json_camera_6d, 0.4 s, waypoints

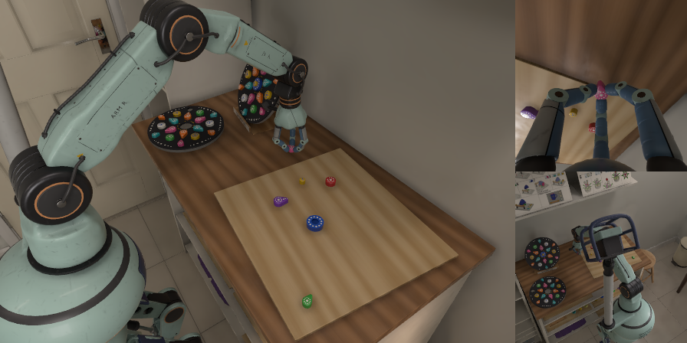R 104 -77 1081, 9 75 65, 94 -28 20, 14, tips 0 -15 145, 13 8 145, -13 8 145. Base. Camera 721, -5 -75 -66
{"arm": {"position": [0.104, -0.077, 1.081], "rotation": [-0.335, -0.594, 0.731, 0.938, -0.281, 0.202], "gripper": 0.014, "thumb": [0.000, -0.015, 0.145], "index": [0.013, 0.008, 0.145], "middle": [-0.013, 0.008, 0.145]}, "base": [0.000, 0.000, 0.000]}

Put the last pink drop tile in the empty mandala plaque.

{"arm": {"position": [-0.012, -0.109, 1.126], "rotation": [-0.775, -0.384, 0.503, 0.630, -0.540, 0.559], "gripper": 0.016, "thumb": [0.000, 0.009, 0.130], "index": [-0.017, -0.011, 0.121], "middle": [0.017, -0.009, 0.122]}, "base": [0.000, 0.000, 0.000]}
